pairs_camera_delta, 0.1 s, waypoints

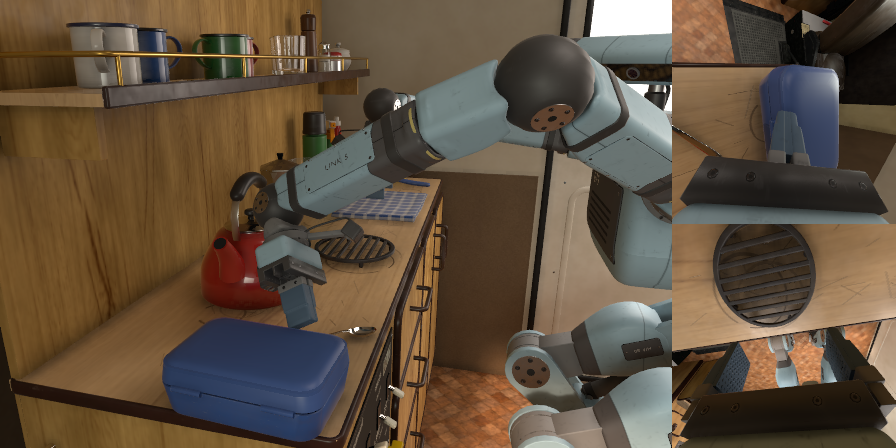R 96 -80 1159, 0 96 29, 27 -28 92, 94. L -46 126 718, 23 86 -45, -50 -30 -82, 0. Camera 1212, 0 -96 -29

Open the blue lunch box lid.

R: position x=-3 y=+2 z=-2 rotation rx=+0.2 ry=+0.1 rz=-0.3 | L: position x=+0 y=+15 z=-2 rotation rx=+1.0 ry=+0.5 rz=-1.1
